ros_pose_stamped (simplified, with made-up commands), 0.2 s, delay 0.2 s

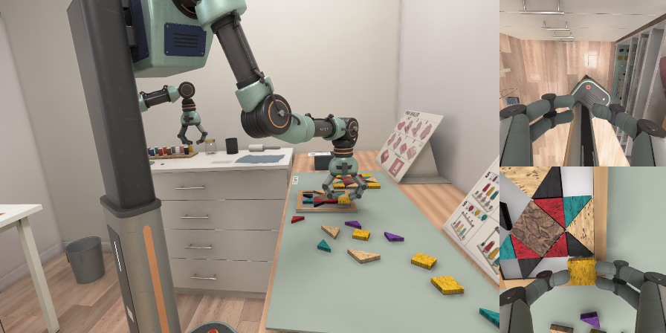R 463 -313 40, 0 0 -100, 61 -79 0, 32, tips 0 -25 130, 12 24 130, -12 24 130. L 288 315 211, 1 0 -100, 58 -81 1, 22, tips 0 20 130, 12 -19 131, -12 -19 130. Base. Camera -330 -791 390, 62 75 -24, 75 -66 -8
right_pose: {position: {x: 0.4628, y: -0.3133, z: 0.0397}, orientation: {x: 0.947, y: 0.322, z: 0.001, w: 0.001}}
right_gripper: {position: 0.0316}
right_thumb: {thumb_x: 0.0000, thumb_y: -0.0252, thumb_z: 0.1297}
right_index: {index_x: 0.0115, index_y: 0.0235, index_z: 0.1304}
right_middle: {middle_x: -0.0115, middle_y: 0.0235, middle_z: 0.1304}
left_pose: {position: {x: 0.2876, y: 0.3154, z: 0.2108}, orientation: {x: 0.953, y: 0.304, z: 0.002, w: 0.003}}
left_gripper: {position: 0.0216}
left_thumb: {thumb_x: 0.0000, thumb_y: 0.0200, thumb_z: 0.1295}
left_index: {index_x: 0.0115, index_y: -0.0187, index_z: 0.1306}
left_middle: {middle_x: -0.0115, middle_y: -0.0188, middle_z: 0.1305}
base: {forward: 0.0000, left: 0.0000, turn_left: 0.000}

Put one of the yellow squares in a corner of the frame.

right_pose: {position: {x: 0.4621, y: -0.3133, z: 0.0338}, orientation: {x: 0.947, y: 0.322, z: 0.001, w: 0.001}}
right_gripper: {position: 0.0172}
right_thumb: {thumb_x: 0.0000, thumb_y: -0.0202, thumb_z: 0.1276}
right_index: {index_x: 0.0115, index_y: 0.0196, index_z: 0.1292}
right_middle: {middle_x: -0.0115, middle_y: 0.0197, middle_z: 0.1292}
left_pose: {position: {x: 0.2877, y: 0.3157, z: 0.2107}, orientation: {x: 0.953, y: 0.304, z: 0.003, w: 0.003}}
left_gripper: {position: 0.0219}
left_index: {index_x: 0.0115, index_y: -0.0185, index_z: 0.1306}
left_middle: {middle_x: -0.0115, middle_y: -0.0185, middle_z: 0.1304}
